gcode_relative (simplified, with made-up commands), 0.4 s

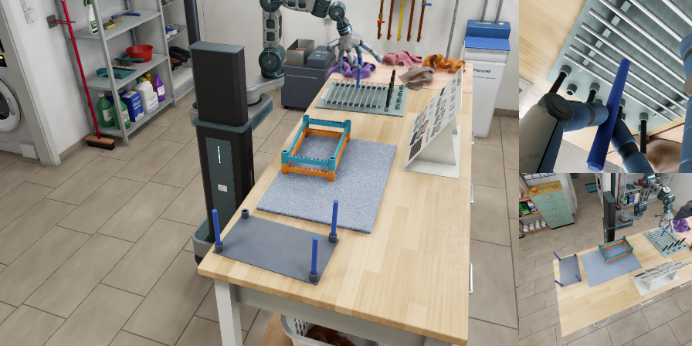R 283 -475 1075, 10 -41 -91, 99 -5 13, 6, tips 0 -10 156, 98 0 156, 0 15 157, -97 0 156. Base. Camera -1710 -909 1812, 76 36 -55, 41 -91 -4

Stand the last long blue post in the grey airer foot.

G91 G1 X-93.9 Y22.5 Z8.9 A0.1 B0.6 C-11.7 S0.0
